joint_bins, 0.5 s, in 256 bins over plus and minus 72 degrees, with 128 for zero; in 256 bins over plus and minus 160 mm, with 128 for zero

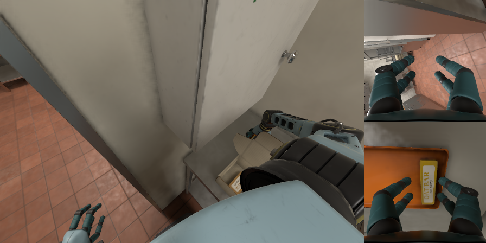R joints -14 68 -14 56 87 -54 -44, 263 -645 35, 0 0 -100, 98 20 0, 51, tips 19 -34 131, 19 34 131, -19 34 131, -19 -34 131. L joints -23 78 -43 132 -47 -31 96, 332 199 157, 72 -38 -58, -51 26 -82, 40, tips 19 28 131, 19 -28 131, -19 -28 131, -19 28 131. Torso joints 859. Base. Head -31 50. Camera 116 -41 754, 54 -33 -77, -52 -85 0

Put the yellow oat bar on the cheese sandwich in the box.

122 129 131 129 131 131 126 118 128 128 128 128 128 128 128 128 128 128 128 128 128 128 128 128 128 128 128 92 128 128 128 128 128 128 128 128 128 128 128 128 128 128 128 128 128 128
